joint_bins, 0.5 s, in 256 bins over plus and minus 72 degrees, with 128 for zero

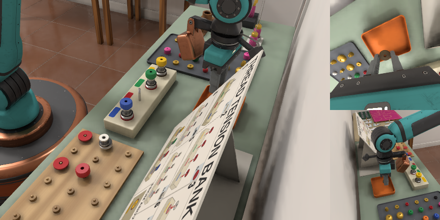R joints -24 17 88 0 75 -166, 759 310 66, 0 0 -100, 17 -98 0, 31. Camera 1079 -226 536, -50 54 -68, 72 70 2

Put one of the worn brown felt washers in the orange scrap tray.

128 130 133 128 121 128 58
